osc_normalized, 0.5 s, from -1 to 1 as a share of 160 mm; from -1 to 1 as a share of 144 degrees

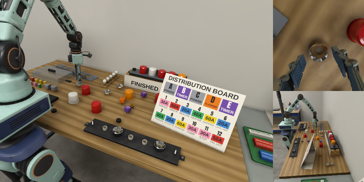R 495 85 54, -1 0 -100, -66 -75 1, 62. Base. Camera -302 -611 558, 82 29 -49, 37 -93 8

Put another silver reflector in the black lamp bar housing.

[0.001, 0.001, -0.167, 0.000, 0.000, 0.000, 0.10, 0.000, 0.000, 0.000]
